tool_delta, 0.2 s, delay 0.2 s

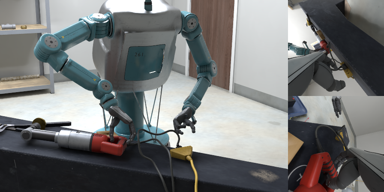R -95 625 1565, -14 88 -45, 99 12 -6, 51, tips 15 14 124, 21 80 125, 4 79 125. L 198 656 1744, 29 30 -91, 95 -3 30, 26, tips 15 -18 125, 15 -76 125, 6 -44 74. Camera 1101, 0 27 96, 100 0 0

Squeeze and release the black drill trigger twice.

R500498463500500500499t500500500i500500500m500500500 L500500500500500500499t500500500i500501501m500500499
